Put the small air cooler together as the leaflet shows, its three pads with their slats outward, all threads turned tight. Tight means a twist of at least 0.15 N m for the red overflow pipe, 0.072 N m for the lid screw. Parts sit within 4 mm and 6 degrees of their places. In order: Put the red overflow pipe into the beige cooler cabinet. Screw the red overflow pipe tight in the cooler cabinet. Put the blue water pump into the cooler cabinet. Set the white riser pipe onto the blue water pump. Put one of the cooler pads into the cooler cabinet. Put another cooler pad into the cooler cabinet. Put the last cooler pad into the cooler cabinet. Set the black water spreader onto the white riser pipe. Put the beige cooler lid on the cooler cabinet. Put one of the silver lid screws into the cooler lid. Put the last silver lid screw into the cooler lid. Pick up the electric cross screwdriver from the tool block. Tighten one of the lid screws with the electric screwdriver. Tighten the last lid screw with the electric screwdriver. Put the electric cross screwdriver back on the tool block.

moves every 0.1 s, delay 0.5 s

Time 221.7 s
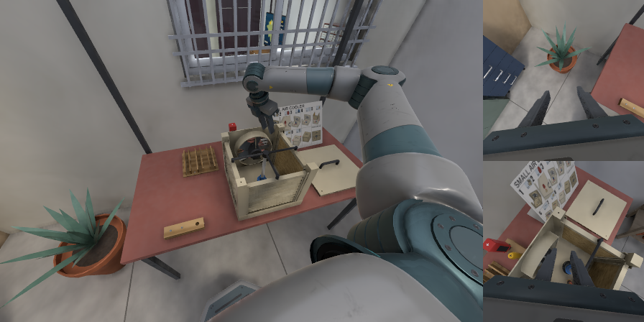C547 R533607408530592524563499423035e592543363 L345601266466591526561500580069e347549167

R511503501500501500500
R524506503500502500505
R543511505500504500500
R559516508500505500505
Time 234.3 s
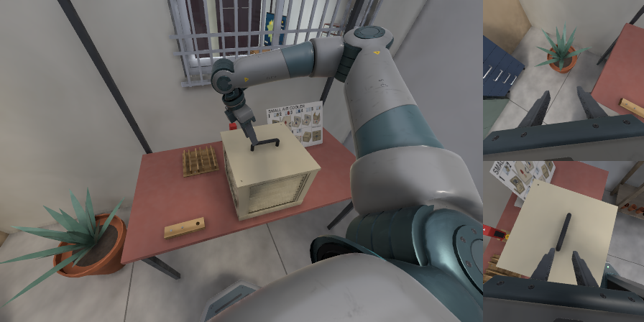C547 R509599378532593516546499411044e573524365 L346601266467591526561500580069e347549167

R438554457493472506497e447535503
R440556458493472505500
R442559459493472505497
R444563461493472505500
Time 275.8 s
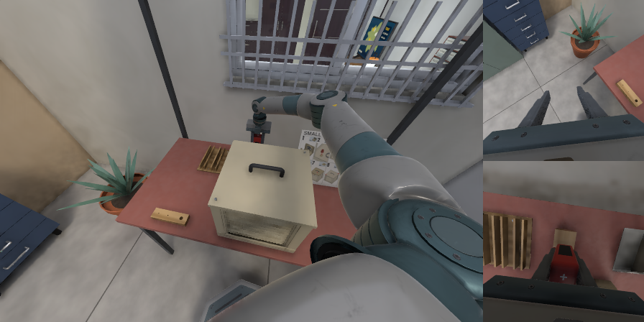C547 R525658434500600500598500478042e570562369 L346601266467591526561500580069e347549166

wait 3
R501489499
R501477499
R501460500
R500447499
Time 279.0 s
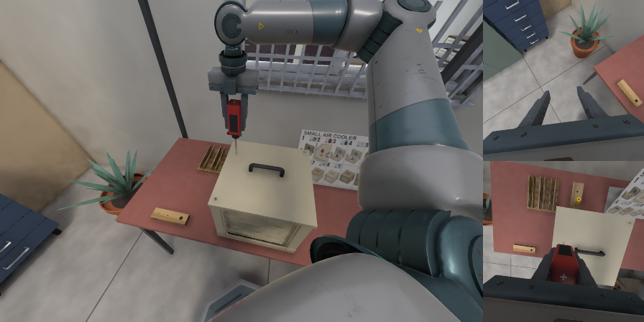C547 R495576363500600501598500478042e581512359 L346601266467591526561500580069e347549167

R484506454
R490503471
hold
hold
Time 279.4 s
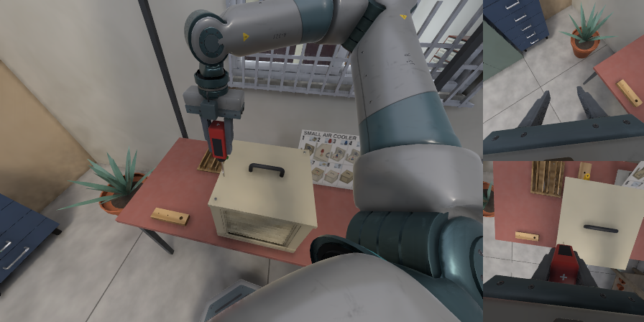C547 R485579337500600502598501479042e568506360 L346601266467591526561500580069e347549167

hold
hold
hold
R502503499
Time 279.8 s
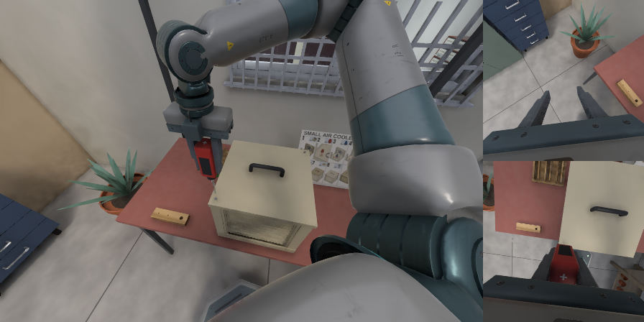C547 R480580324500600501598501479042e556501359 L346601266467591526561500580069e347549167

R503507498499500499500
R503510498
R502510498
R501509499
R501508499
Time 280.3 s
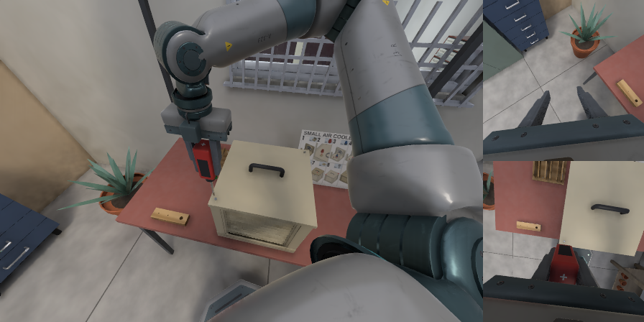C547 R479580323499600500598501479042e555501359 L346601266467591526561500580069e347549167

R501508499
R501507499
R501508498
hold
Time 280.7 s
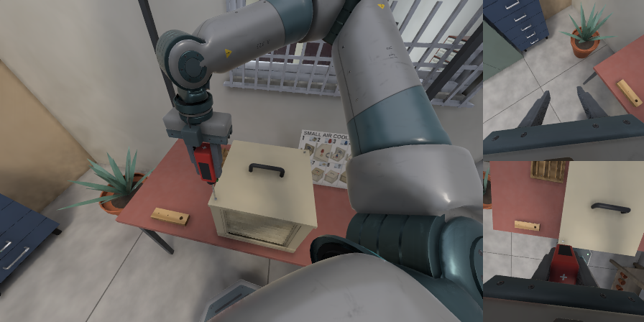C547 R480583322500600500598499479042e555502359 L346601266467591526561500580069e347549167

hold
R502506499
R502505499
hold
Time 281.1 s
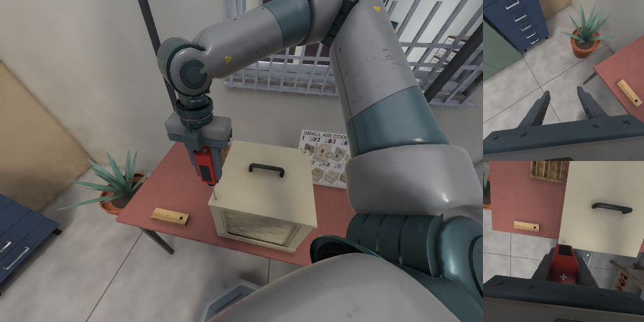C547 R480585323501600500598500479042e554503360 L346601266467591526561500580069e347549167

hold
hold
hold
hold
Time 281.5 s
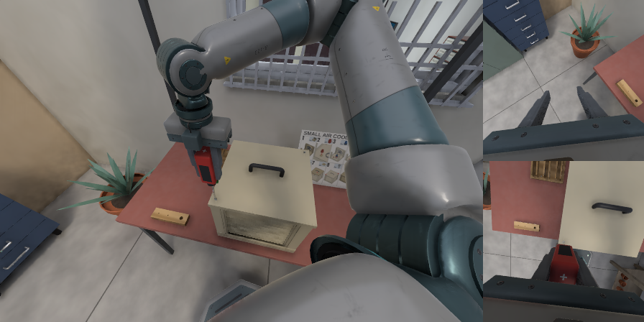C547 R479585323501600501598500479042e553503360 L345601266467591526561500580069e347549167

hold
hold
R502505498
hold
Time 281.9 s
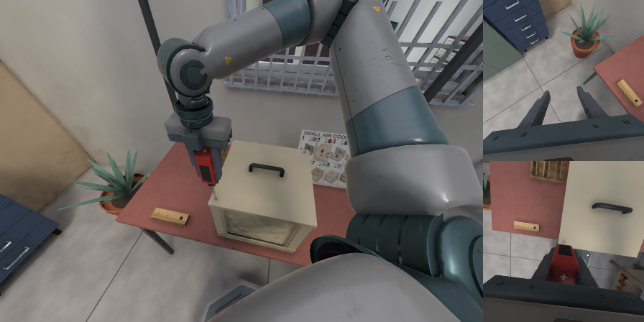C547 R480585323501600501598500479042e554503360 L345601266467591526561500580069e347549167

hold
R501505499
hold
hold
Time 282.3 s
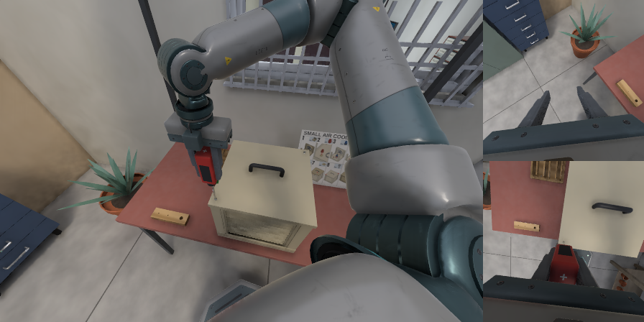C547 R480585323500600501598500479042e554504360 L346601266467591526561500580069e347549167

hold
hold
hold
R502505498
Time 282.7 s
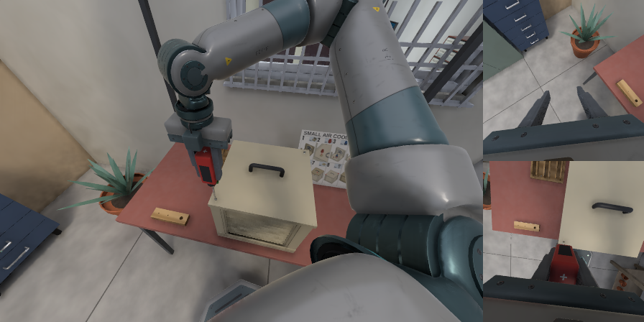C547 R480586323500600501598500479042e554504360 L345601266467591526561500580069e347549167

hold
hold
hold
R501505499
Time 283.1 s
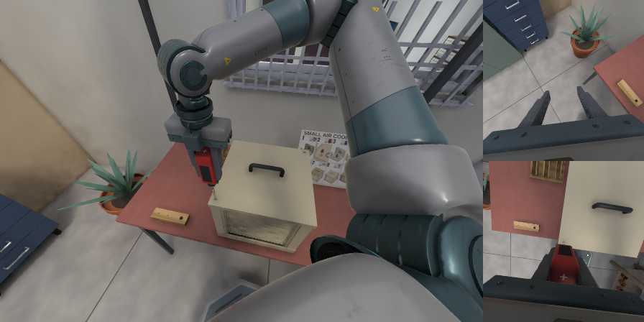C547 R480586323501600500598499479042e553504360 L345601266467591526561500580069e347549167

hold
hold
hold
R502505499
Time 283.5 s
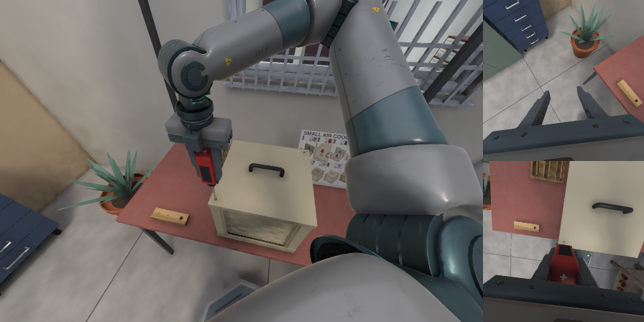C547 R480586323500600501598500479042e554504360 L345601266467591526561500580069e347549167

hold
hold
hold
R501505498
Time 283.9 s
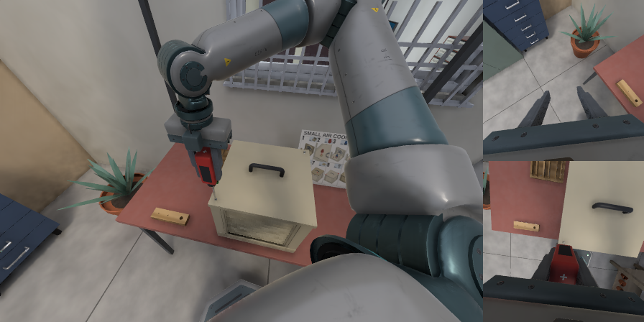C547 R479586323501600500598499479042e553504360 L345601266467591526561500580069e347549167

hold
hold
hold
hold
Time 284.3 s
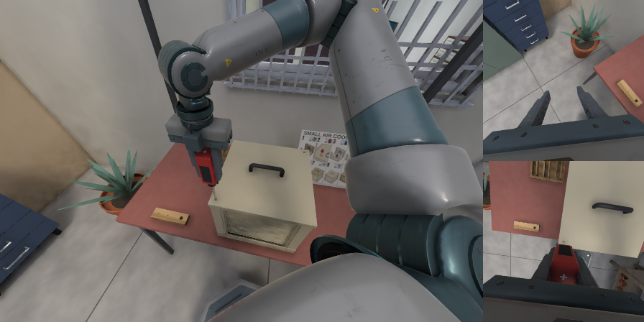C547 R480586323500600501598500479042e554504360 L345601266467591526561500580069e347549167

hold
hold
R502505498
hold
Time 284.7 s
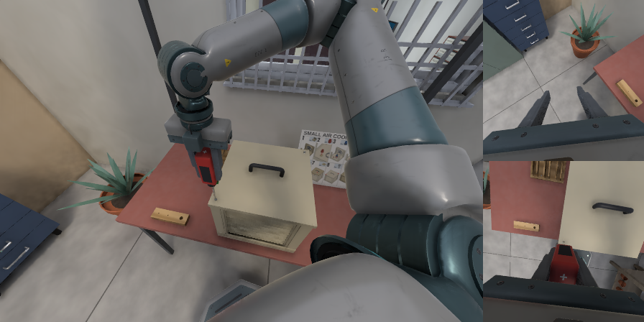C547 R479586323501600501598499480042e553504360 L345601266467591526561500580069e347549167

hold
hold
hold
hold
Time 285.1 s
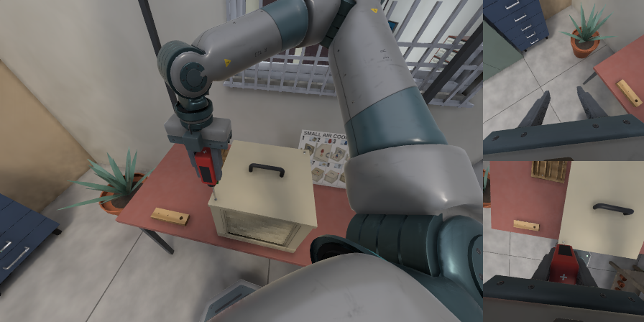C547 R479586323501600501598499481042e553504360 L346601266467591526561500580069e347549167

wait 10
R501501499
R502497499
R502493499
R502489499
R501482498
R501474498
R503465499
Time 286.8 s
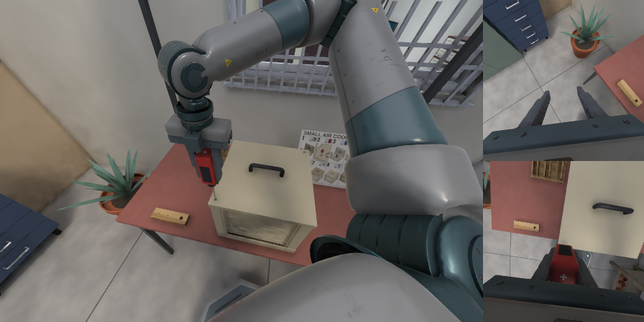C547 R480586323500600501598500480042e553504360 L346601266467591526561500580069e347549167

R507470502
R518475511
R533478521
R550480531
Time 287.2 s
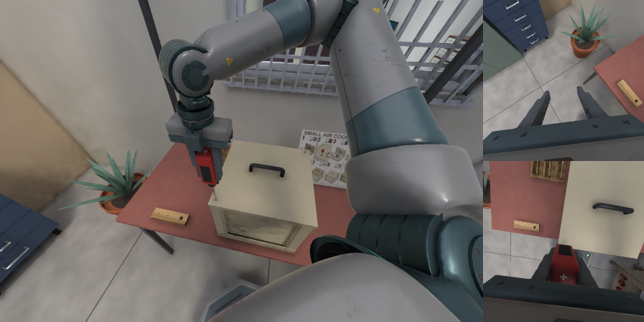C547 R480586322500600500598500480041e555504360 L346601265467591526561500579069e347549166

R563481538e577515492
R571485543e584521488
R575491545e584527484
R576499546e581534482
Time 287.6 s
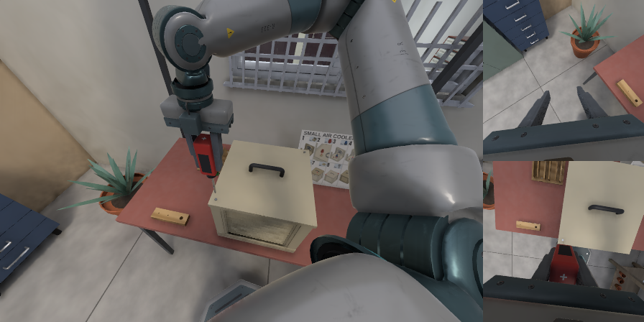C547 R481575323500600500598500479042e558500358 L346601266467591526561500580069e347549167

R577504547e577538479
R577507547e571539476
R577509547
R576511547
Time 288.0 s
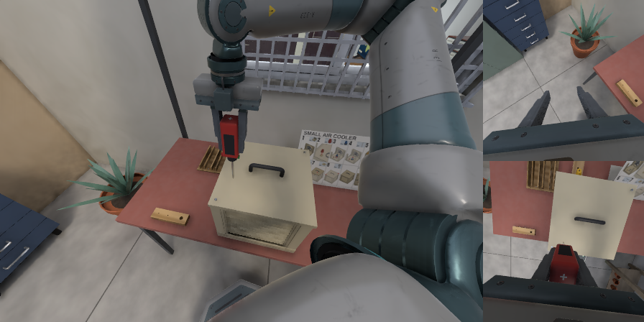C547 R498569334500600499598500479042e580504356 L346601266467591526561500579069e347549167

R576512547
R576514547
R575517546
R571519543
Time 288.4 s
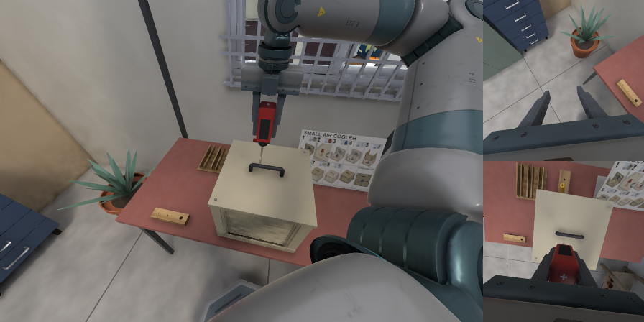C547 R521569349499600499598500479042e605515350 L345601266467591526561500579069e347549167

R564519539
R552516531
R539512523
R524507514
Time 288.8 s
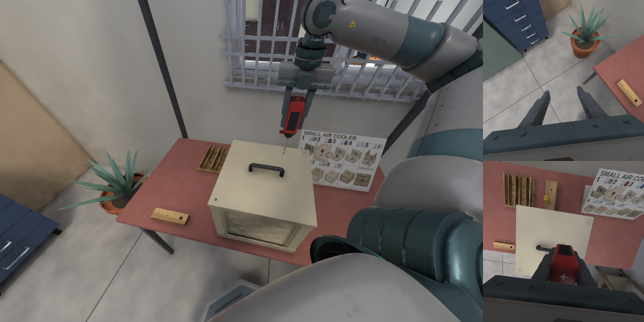C547 R544572364499600499598500479042e623528341 L345601266467591526561500579069e347549167

hold
R504501502
R501500500501500500500
hold
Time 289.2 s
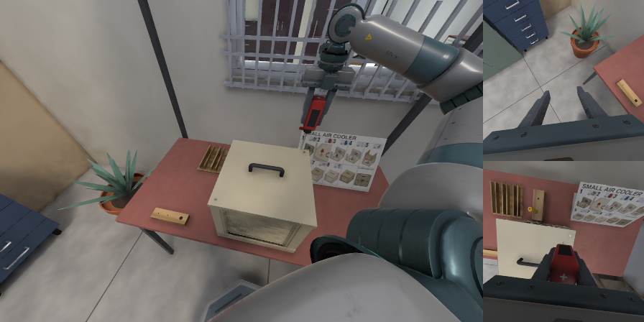C547 R564578377499600499598500479042e632538334 L345601266467591526561500579069e347549167

hold
R500500499
R499504499
R499509499501500500500
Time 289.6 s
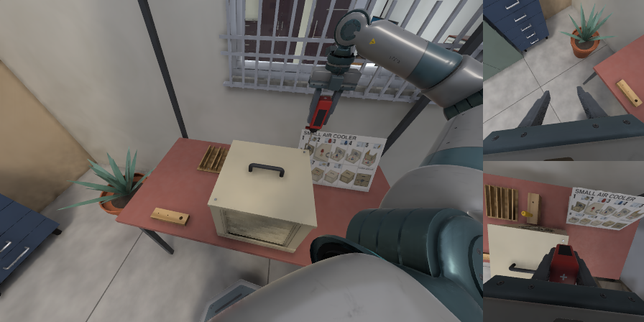C547 R570580380500600499598500479042e634540332 L345601266467591526561500580069e347549167

R499511499
R500511499
R500509498
R500508498
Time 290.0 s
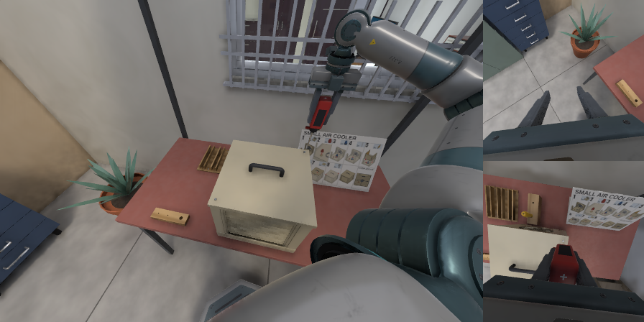C547 R570580380500600500598500479042e634540332 L345601266467591526561500580069e347549167

R500508498
R500508499
R500508500
hold
